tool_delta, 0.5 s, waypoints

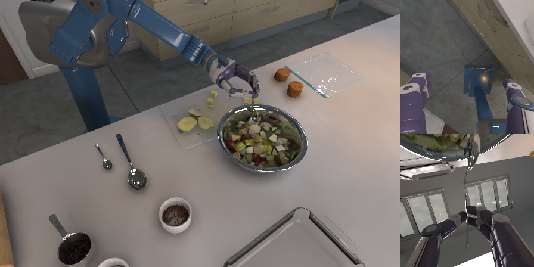R 154 475 577, 69 12 -71, 72 -17 67, 0, tips 0 -8 145, 12 6 146, -12 6 146. L 48 474 1250, 0 100 0, -23 0 -97, 126, tips 0 75 145, 12 -74 147, -12 -74 147. Camera 736, 1 75 66, 100 -1 0

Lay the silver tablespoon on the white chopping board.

R508485494513508538500t500529481i500474484m500475486 L500500500500500500500
